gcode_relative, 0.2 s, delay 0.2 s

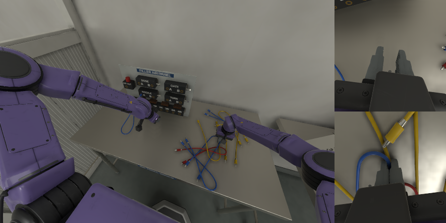R 606 -174 12, 4 0 -100, -4 -100 0, 5. L 519 242 174, 52 -6 -85, -35 -92 -15, 26. Base. Head 20 46. Camera 125 27 690, 65 24 -72, 34 -94 0

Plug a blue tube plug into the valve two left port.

T1 G91 G1 X0.0 Y0.0 Z0.0 A0.0 B0.0 C0.0 S0.2
T2 G91 G1 X3.8 Y-36.3 Z-16.2 A-1.9 B0.5 C11.8 S25.5
